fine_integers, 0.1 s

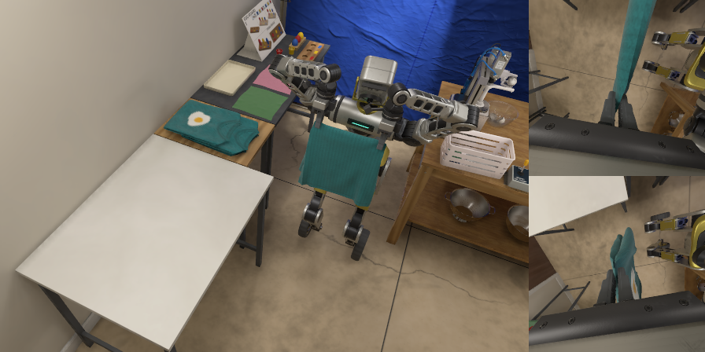R 348 -121 434, 14 0 -99, -99 0 -14, 6. L 347 124 434, 14 0 -99, -99 -1 -14, 7. Base. Camera 1506 199 1385, -62 -29 -73, -46 89 4
34797,-12089,43436,-21503,21497,-1506,636,34722,12406,43399,-21536,21412,-1479,728,0,0,0

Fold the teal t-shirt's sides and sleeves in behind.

34805,-12063,43458,-21506,21485,-1506,642,34738,12439,43410,-21549,21400,-1469,665,-362,-7,436
